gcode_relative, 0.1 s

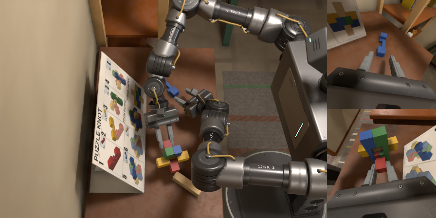R 530 -32 914, -9 74 -67, 98 19 8, 27. L 435 -242 874, 46 -73 -50, -84 -54 2, 46. Base. Camera 657 687 2440, -8 -49 -87, -99 14 1

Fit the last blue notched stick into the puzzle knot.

T1 G91 G1 X0.0 Y0.0 Z0.0 A0.0 B0.0 C0.0 S0.0
T2 G91 G1 X0.0 Y-0.8 Z0.0 A0.1 B-0.2 C0.0 S45.6
